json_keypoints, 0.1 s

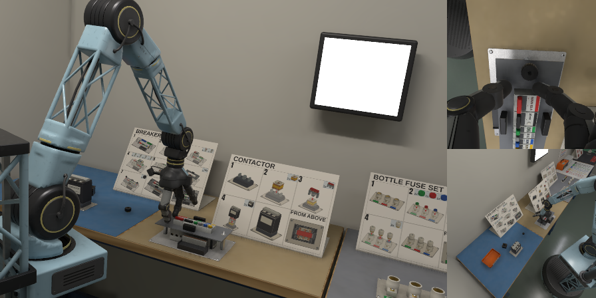R 562 69 88, 1 0 -100, 94 34 1, 30, tips 0 -27 176, 30 125 157, 0 27 178, -30 125 157. Base. Camera -431 -973 680, 74 63 -23, 66 -74 11
{"arm": {"points": [560.6, 68.8, 208.0, 538.2, 60.2, 87.7, 585.6, 77.5, 88.3], "thumb": [0.0, -26.9, 175.5], "index": [30.3, 124.5, 156.9], "middle": [0.0, 26.9, 178.2], "ring": [-30.3, 125.0, 156.5]}, "base": [0.0, 0.0, 0.000]}

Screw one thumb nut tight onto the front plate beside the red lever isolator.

{"arm": {"points": [584.4, 88.9, 206.8, 563.5, 80.4, 86.7, 607.3, 96.3, 87.0], "thumb": [0.0, -27.3, 175.4], "index": [30.3, 123.8, 157.6], "middle": [0.0, 23.9, 178.1]}}
